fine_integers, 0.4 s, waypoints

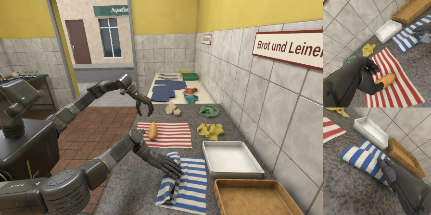R 627 12 16, 6 -1 -100, 98 -21 6, 29, tips 55 104 74, 27 143 97, 4 153 102, -18 145 97, -40 123 85. L 549 301 183, 0 0 -100, -100 9 0, 32, tips 15 -23 124, 21 -70 125, 4 -70 125, -13 -71 122, -28 -73 110. Base. Camera 635 -550 604, 2 91 -41, 100 -3 -3
62731,1216,1586,24070,19465,557,2929,5545,10411,7424,2656,14333,9651,437,15346,10189,-1761,14511,9740,-4002,12287,8534,54896,30117,18265,21215,-23152,10,3168,1506,-2348,12430,2101,-7023,12544,406,-7009,12549,-1273,-7069,12184,-2803,-7315,10951,0,0,0

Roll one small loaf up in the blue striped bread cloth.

62686,1251,1354,24076,19469,555,2921,5546,10449,7440,2659,14297,9711,431,15358,10194,-1762,14438,9731,-3994,12278,8546,54889,30115,18266,21218,-23154,6,3174,1521,-2331,12432,2098,-7029,12542,409,-7016,12546,-1270,-7075,12181,-2797,-7334,10951,0,0,0
